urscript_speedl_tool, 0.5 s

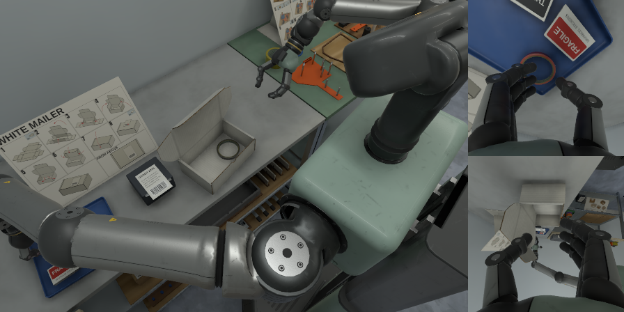R 100 740 772, -54 70 -47, 74 14 -65, 46, tips 0 -33 145, 23 31 147, 0 31 146, -23 31 147. L -574 876 283, -10 100 2, -30 -1 -96, 31, tips 0 25 145, 23 -24 146, 0 -23 147, -23 -24 146. Base. Camera 961, -1 83 56, 100 2 0

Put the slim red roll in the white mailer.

speedl(in_tool([0.000, 0.000, 0.000, 0.00, 0.00, 0.00]), a=5) # right
rq_move(163) # right
set_thumb([0.000, 0.000, 0.000]) # right
set_index([0.000, 0.000, 0.000]) # right
set_middle([0.000, 0.000, 0.000]) # right
set_ring([0.000, 0.000, 0.000]) # right
speedl(in_tool([-0.039, 0.032, 0.005, -0.01, -0.01, -0.03]), a=5) # left
rq_move(193) # left
set_thumb([0.000, 0.000, 0.000]) # left
set_index([0.000, 0.000, 0.000]) # left
set_middle([0.000, 0.000, 0.000]) # left
set_ring([0.000, 0.000, 0.000]) # left
set_base([0.000, 0.000, 0.000])
